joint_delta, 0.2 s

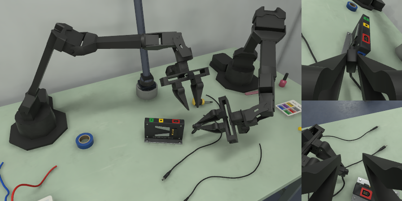R joints 73 32 57 -39 79 -100, 345 18 199, 65 1 -76, -5 -100 -5, 29. L joints 34 31 89 65 74 89, 354 60 105, -45 -74 -49, -88 30 36, 13. Camera 778 -288 646, -71 28 -64, 36 93 1

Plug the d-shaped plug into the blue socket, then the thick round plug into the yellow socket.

L506475541493474419490
